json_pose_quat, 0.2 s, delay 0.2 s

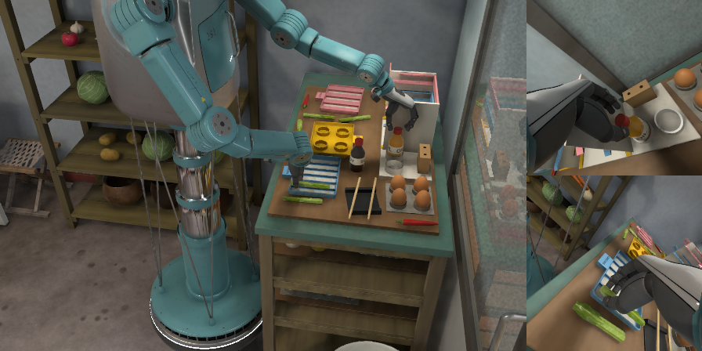R 342 -12 844, -1 0 -100, -10 100 0, 13, tips 15 32 124, 24 60 125, 6 61 125. L 615 237 933, 0 0 -100, -94 -33 0, 38, tips 15 -20 125, 24 -73 126, 7 -73 125. Base. Camera 640 -1298 1836, -24 77 -59, 96 28 -3
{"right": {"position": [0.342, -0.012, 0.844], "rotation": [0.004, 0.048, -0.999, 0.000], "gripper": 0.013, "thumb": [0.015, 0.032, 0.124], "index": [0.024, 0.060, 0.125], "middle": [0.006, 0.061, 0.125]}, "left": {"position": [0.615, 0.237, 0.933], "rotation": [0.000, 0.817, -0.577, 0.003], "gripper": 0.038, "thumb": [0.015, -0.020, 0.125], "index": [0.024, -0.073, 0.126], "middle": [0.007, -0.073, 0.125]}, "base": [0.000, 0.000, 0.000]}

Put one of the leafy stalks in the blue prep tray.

{"right": {"position": [0.348, 0.002, 0.826], "rotation": [0.002, 0.048, -0.999, 0.000], "gripper": 0.000, "thumb": [0.016, 0.041, 0.122], "index": [0.023, 0.056, 0.124], "middle": [0.006, 0.057, 0.124]}, "left": {"position": [0.615, 0.236, 0.933], "gripper": 0.039, "thumb": [0.016, -0.020, 0.125]}}
